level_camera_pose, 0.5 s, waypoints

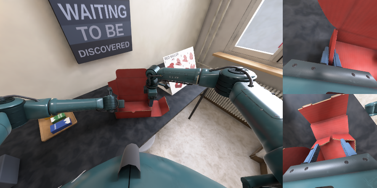R 58 444 432, -1 100 3, 4 3 -100, 69. L -160 491 432, -4 78 62, 100 0 7, 10. Base. Camera 518, 0 67 74, 100 0 0
R514611358499600503504503400069 L460623358496578562600500507010 B500500500

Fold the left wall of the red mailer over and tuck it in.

R515616358500600500505500400070 L461628359496579561600499507008
